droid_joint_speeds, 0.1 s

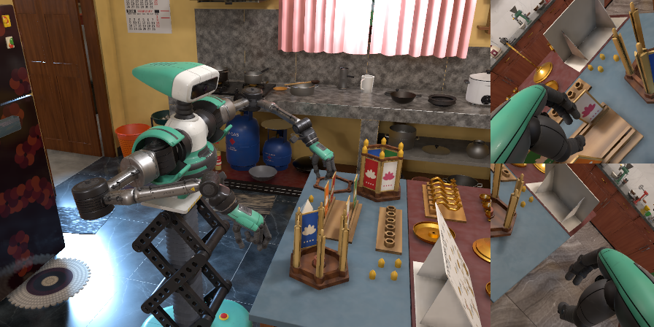R joints 102 104 -88 122 92 -63 3, 397 -400 331, 0 0 -100, 96 26 0, 34, tips 15 22 124, 24 71 125, 6 71 125, -10 40 66, -21 39 60. L joints 107 77 -111 115 73 -44 28, 497 266 254, 5 -4 -100, -95 32 -6, 24, tips 15 -28 125, 24 -66 125, 6 -66 125, -10 -40 66, -22 -39 59. Torso joints 315. Base. Camera 713 -1379 1031, -29 87 -40, 95 31 -2

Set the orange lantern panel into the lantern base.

[0.00, -0.01, 0.00, -0.01, 0.00, 0.00, 0.00, 0.64, 0.000, 0.000, 0.000, 0.000, 0.000, 0.000, 0.000, 0.000, 0.000, 0.000, 0.000, 0.000, 0.000, 0.000, 0.000, -0.15, 0.21, 0.02, -0.18, -0.29, -0.03, 0.30, 0.76, 0.000, 0.000, 0.000, 0.000, 0.000, 0.000, 0.000, 0.000, 0.000, 0.000, 0.000, 0.000, 0.000, 0.000, 0.000, 0.000, 0.000, 0.000, 0.00]
